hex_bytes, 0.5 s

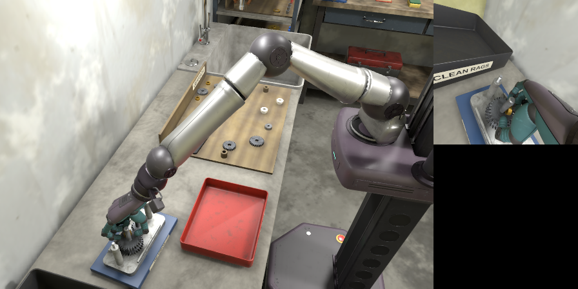R -217 774 477, 4 98 -17, -97 0 -24, 19, tips 17 23 107, 17 70 107, 6 44 74, -10 40 66, -22 39 60. Base. Camera 1697, 1 68 73, 100 -1 0

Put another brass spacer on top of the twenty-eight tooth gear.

7F4805804800800800CFD800800800800800800800800800800800800800800800800800800
